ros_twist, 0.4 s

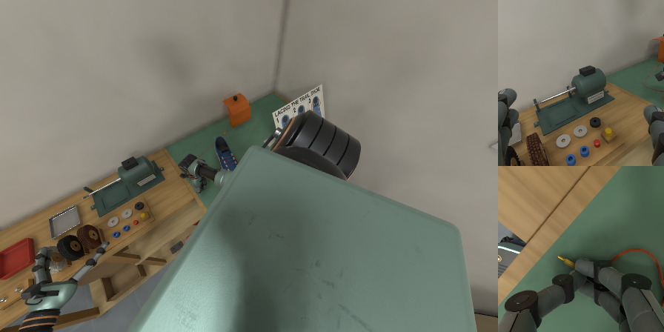R 494 -292 815, 0 0 -100, 38 -93 0, 0, tips 0 -3 143, 12 2 145, -12 2 145. L 589 134 1075, 62 -76 -19, -78 -59 -20, 126, tips 0 75 145, 12 -74 147, -12 -74 147. Base. Head -62 57. Camera 86 -62 1649, 25 -48 -84, -89 -46 0

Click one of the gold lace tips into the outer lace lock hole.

right_twist: {linear: {x: 0.000, y: -0.001, z: 0.032}, angular: {x: 0.00, y: 0.00, z: 0.00}}
right_gripper: {position: 0.000}
right_thumb: {thumb_x: 0.000, thumb_y: 0.010, thumb_z: -0.007}
right_index: {index_x: 0.000, index_y: -0.008, index_z: -0.002}
right_middle: {middle_x: 0.000, middle_y: -0.006, middle_z: -0.003}
left_twist: {linear: {x: 0.000, y: 0.000, z: 0.000}, angular: {x: 0.00, y: 0.00, z: 0.00}}
left_gripper: {position: 0.126}
left_thumb: {thumb_x: 0.000, thumb_y: 0.000, thumb_z: 0.000}
left_index: {index_x: 0.000, index_y: 0.000, index_z: 0.000}
left_middle: {middle_x: 0.000, middle_y: 0.000, middle_z: 0.000}
cmd_vel: {linear: {x: 0.000, y: 0.000}, angular: {z: 0.000}}
head: {pan: 0.00, tilt: 0.00}
